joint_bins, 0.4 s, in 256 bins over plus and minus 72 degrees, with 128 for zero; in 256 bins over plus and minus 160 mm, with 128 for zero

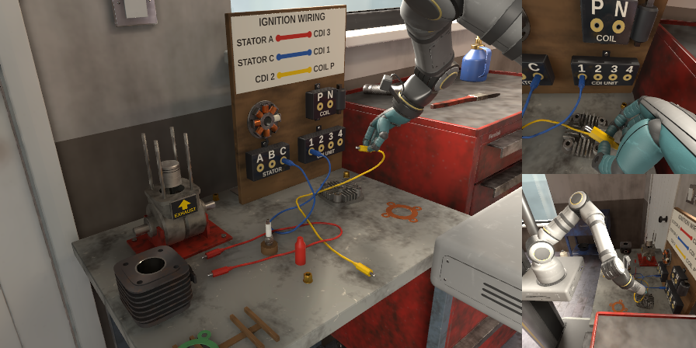R joints -38 53 -68 119 -78 -60 136, 486 -54 116, 2 57 -82, 84 -46 -30, 1, tips 15 29 90, 16 47 91, 6 38 53. Torso joints 585. Base. Camera -74 629 440, 75 -53 -39, -59 -81 -5

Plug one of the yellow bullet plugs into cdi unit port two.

118 129 128 129 127 147 167 0 128 128 128 128 128 128 128 128 128 128 128 128 128
